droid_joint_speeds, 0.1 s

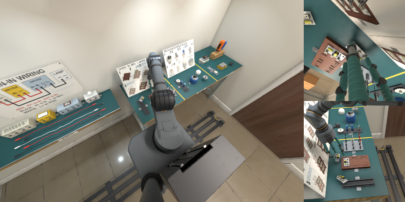R joints 23 3 83 48 -28 77 -126, 554 -259 39, -30 4 -95, 94 -15 -31, 61. Torso joints 874. Camera -2 132 893, 45 -28 -85, -54 -84 0

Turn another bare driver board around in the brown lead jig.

[-0.14, 0.26, -0.46, 0.89, 0.30, -0.76, 1.03, 0.55, 0.000]
